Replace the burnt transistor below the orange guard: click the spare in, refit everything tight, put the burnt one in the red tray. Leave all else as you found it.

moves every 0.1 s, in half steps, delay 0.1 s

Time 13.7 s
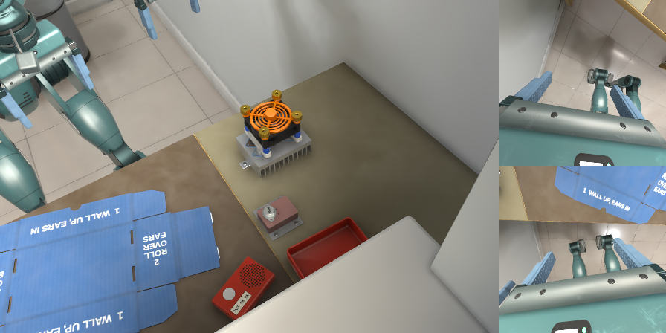C552 R403620385500600500430500429110e340577345 L441634458499600501430500429110e440590531

hold
L500494500
L500486500
L500482500498500499500
L500480500
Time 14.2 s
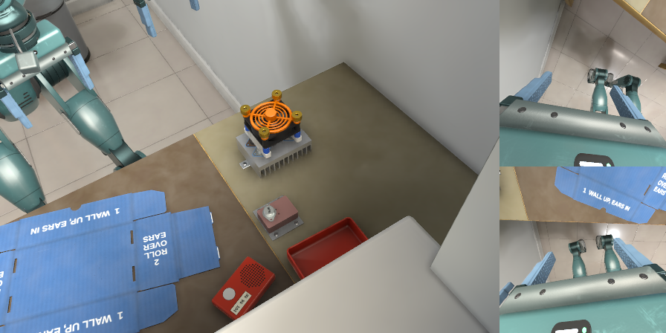C552 R403620385500600500430500429110e340577345 L441632458499600501430500429110e440590531

L500486500
hold
hold
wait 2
B501500499
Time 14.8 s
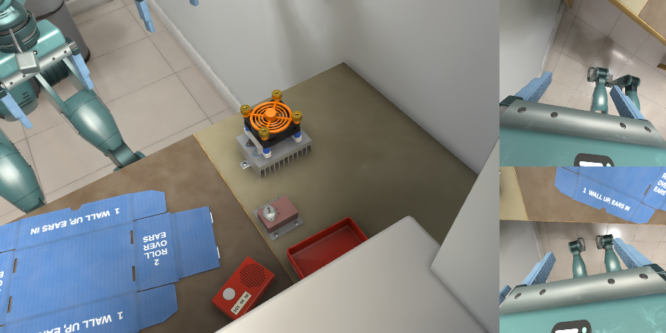C552 R403620385500600500430500429110e340577345 L441629458500600500430500429110e440589531

B509501493
L500500500 B523502481
B537502469
B548502461
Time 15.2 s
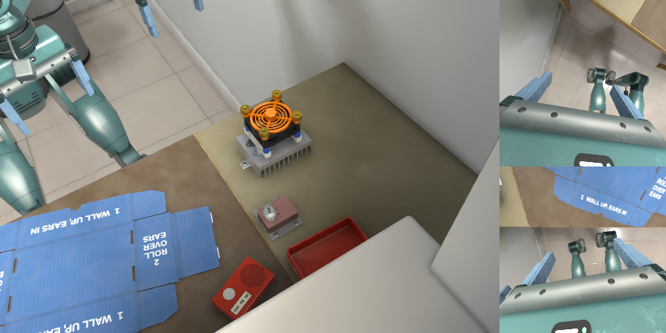C552 R405619379500600499427500432110e340577342 L446629449500600500427500432110e445589525

B554502456
B557502453
B555502455
B549502460
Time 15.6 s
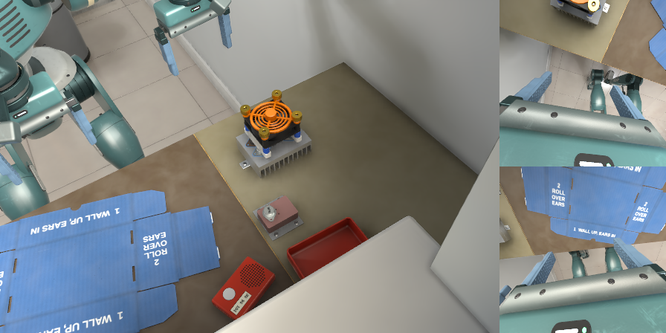C552 R410620355500600500419500441110e342577325 L460629420500600500419500441110e470589493

B538502468
B525502479
B510501491
hold
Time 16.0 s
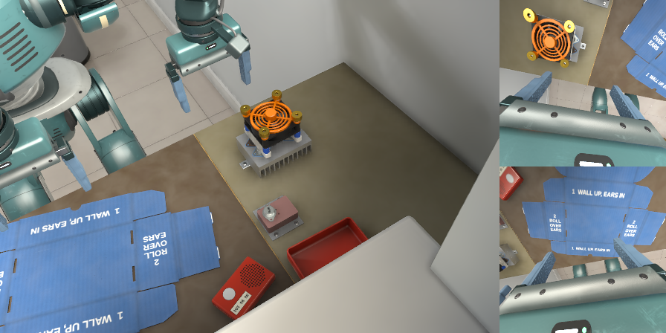C552 R413620334500600500414500450110e342577312 L469630394500600500414500450110e486589466

hold
hold
hold
hold
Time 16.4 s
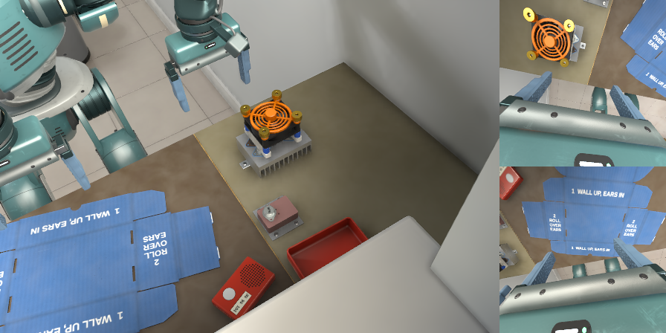C552 R413620335500600500414500450110e341577312 L468629394500600500414500450110e486589466

hold
L504492500500532500460
L512486503500566500460
L530490509500576500460
L544496512501578498460
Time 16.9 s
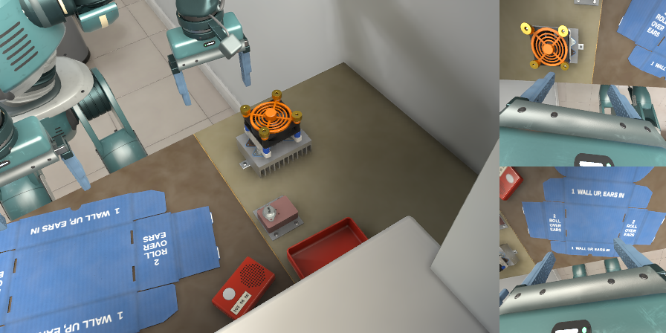C552 R413620334500600500414500450110e341577312 L469628394500600500406500465100e486589466

L545512511501578498460
L534526509500576500460
L519528504500578500460
L506522501499580497467
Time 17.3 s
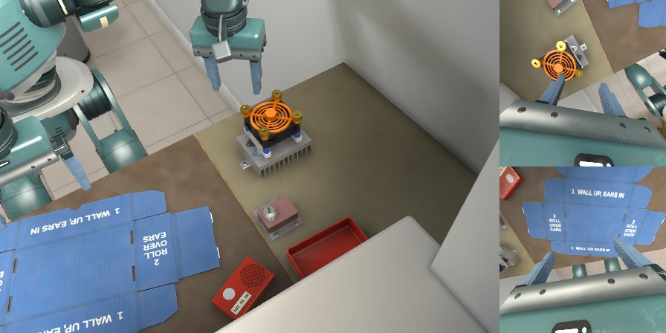C552 R413620334500600500414500450110e341577312 L478629397500600500403500523064e485591470

L502512501499590497500
L500502500501600498500
L500500500500604500500
L500500500500606500500
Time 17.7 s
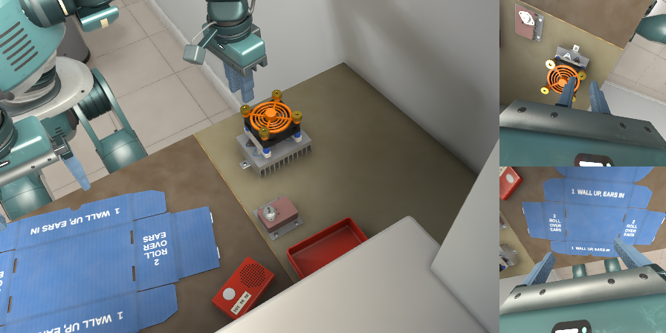C552 R413620335500600500414500450110e341577312 L479633397500600500445500584026e484592471

L500500500501606498500
L500500500501604498500
L500500500500604500500
L500500500500606500500
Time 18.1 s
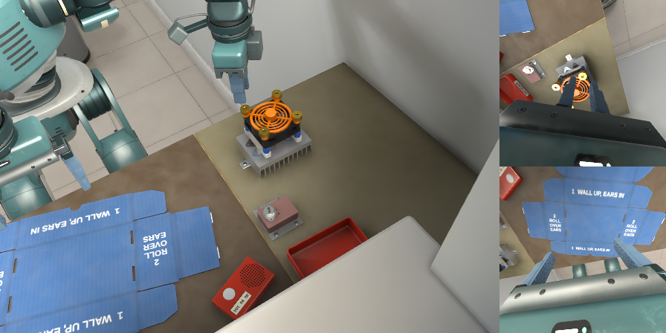C552 R413620334500600500414500450110e341577312 L479633397500600500523500597026e485592470

L500500500500606500500
L500500500500598500500
L500500500500560500500
L500500500498520499500
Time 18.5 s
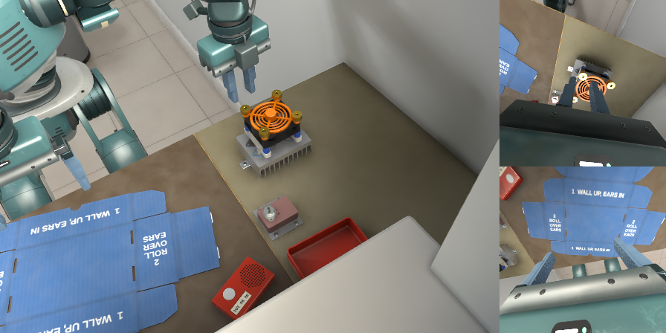C552 R413620334500600500414500450110e341577312 L480633397500600500585500552026e485592470

hold
L500500500500500500500
hold
hold
L500508500
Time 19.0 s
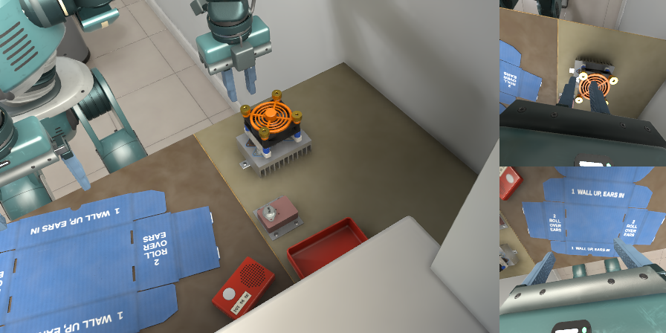C552 R413620334500600500414500450110e341577312 L480633397500600500590500544026e484592471

L501520498
L503534499
L503542499
L500536500
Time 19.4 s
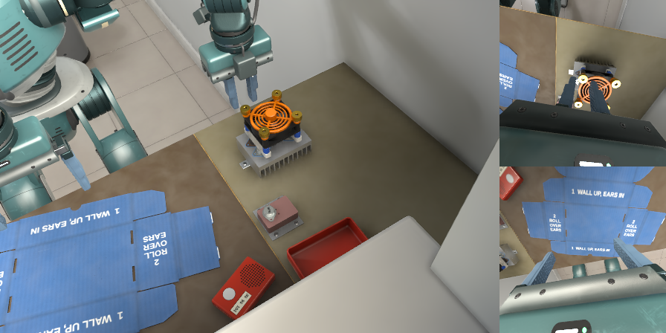C552 R413620334500600500414500450110e341577312 L480639397500600500590500544026e484592471

L500524500500492500483
L500510500500454500500
L500502500500412500500
L500500500500396500500
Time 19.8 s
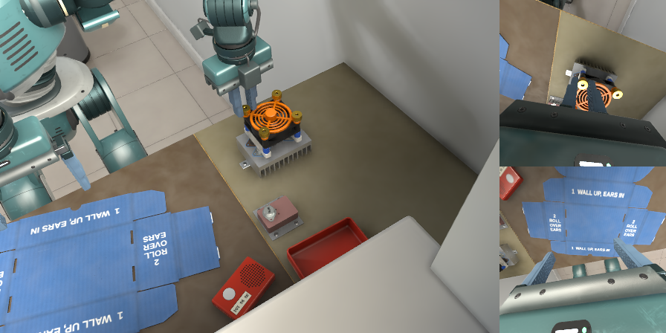C552 R413620334500600500414500450110e341577312 L480643397500600500576500565019e484593472

L500500500499392502500
L500500500499394502500
L498500499499392502500
L498500499499392502500
